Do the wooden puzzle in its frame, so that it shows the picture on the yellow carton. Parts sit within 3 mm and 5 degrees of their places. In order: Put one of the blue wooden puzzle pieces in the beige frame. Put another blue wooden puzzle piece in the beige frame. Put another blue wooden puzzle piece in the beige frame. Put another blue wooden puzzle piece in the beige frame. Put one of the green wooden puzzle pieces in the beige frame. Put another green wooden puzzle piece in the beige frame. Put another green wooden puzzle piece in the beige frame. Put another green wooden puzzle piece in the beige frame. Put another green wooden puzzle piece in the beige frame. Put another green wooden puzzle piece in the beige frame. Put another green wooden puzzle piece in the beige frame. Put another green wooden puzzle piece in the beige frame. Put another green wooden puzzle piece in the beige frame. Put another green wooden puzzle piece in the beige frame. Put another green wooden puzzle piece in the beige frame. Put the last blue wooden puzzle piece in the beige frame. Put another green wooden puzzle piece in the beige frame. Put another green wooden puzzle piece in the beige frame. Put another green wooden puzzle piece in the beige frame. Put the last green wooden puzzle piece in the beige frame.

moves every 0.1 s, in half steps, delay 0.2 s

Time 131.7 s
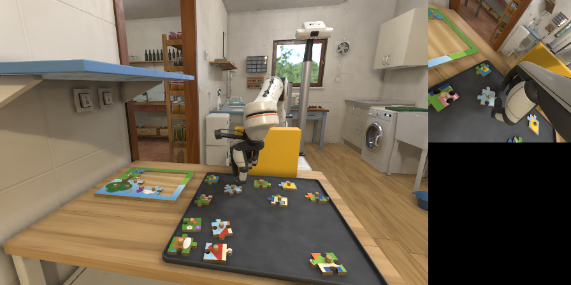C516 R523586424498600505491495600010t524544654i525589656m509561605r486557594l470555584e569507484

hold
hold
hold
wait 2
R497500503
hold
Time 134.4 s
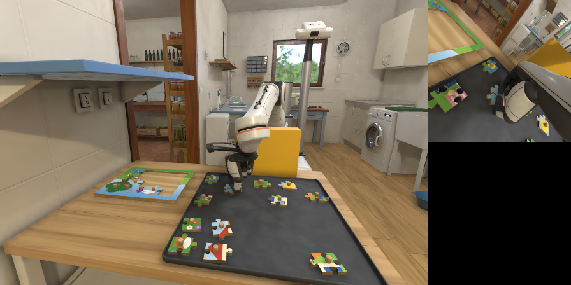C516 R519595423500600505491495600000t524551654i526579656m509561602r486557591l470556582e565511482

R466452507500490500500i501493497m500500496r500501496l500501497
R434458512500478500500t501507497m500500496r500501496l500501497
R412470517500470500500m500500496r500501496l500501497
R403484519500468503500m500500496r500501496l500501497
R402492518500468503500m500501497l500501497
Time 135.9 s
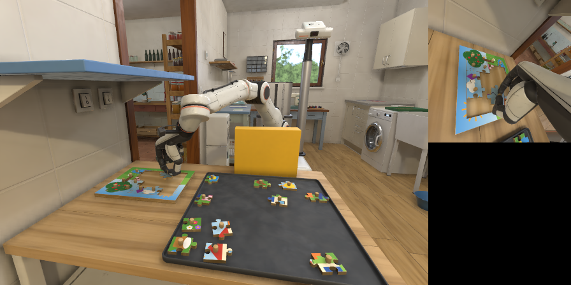C516 R456584433498600505428495569000t524552654i526579656m509564589r486560580l469559572e549511492

R442516511498480504500
R469522505497490503500
R489524502497496503500
R500520500
R501514501
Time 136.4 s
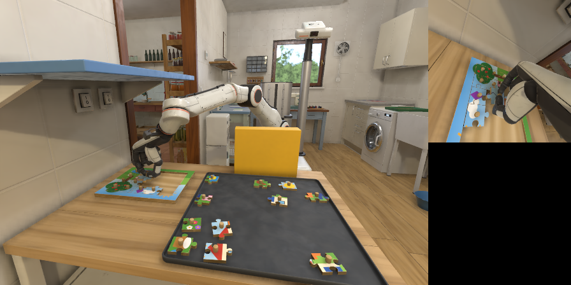C516 R437588436497600503415496553000t524552654i526579656m509564589r486560580l469559572e542514495

R503506500
R503502500
hold
hold
hold
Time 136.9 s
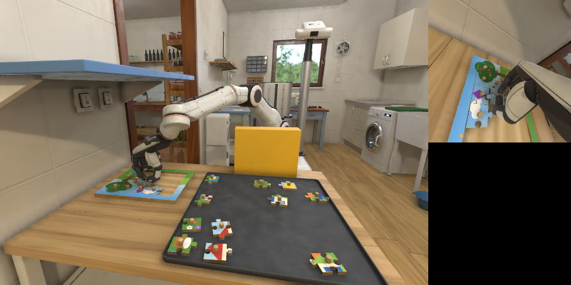C516 R437592435496600502415496552000t524552654i526579656m509564589r486560580l469559572e542514495

hold
R503496500
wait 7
R501498501500502500500
R501500501
R501504501
R503506503
R503506503
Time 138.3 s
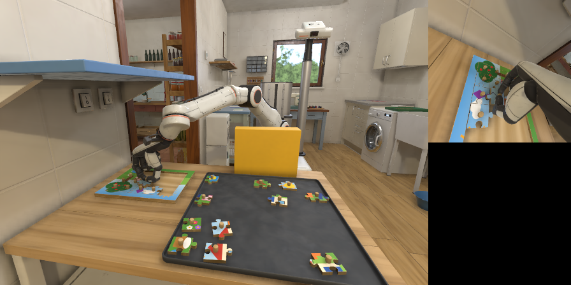C516 R437592435496600502415496553000t524552654i526579656m509564589r486560580l469559572e542515494

R501506501
R501506501
R503504500
R503502500
R501502501
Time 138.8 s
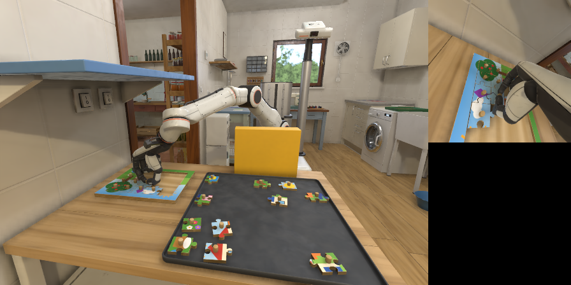C516 R437595435496600503415496553000t524552654i526579656m509564589r486560580l469559572e542515494

R501502501
R501498501
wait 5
Rr500501499
Rt500503499i500497499
R501496501t500499500i500500501r500499500
Ri500501500r500499500
R503496503t500499500i500502500
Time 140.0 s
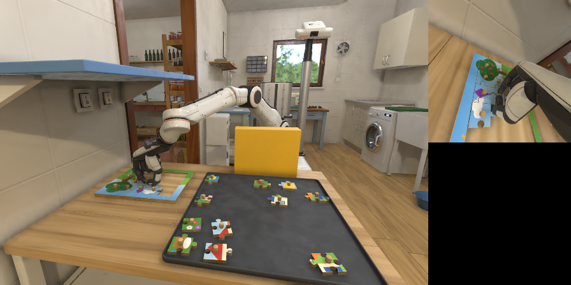C516 R437595435496600502415496553000t524551654i526579657m509564589r486561580l469559572e542515494

R503494503t500498499i500502499
R501490501t500497500i499503500
R503474500t500494500i499508500m500498507r500499502l501497503
R507458496t500496501i499507500m500499508r500498509l501497508
R531452474499486501500m500499508r500500507
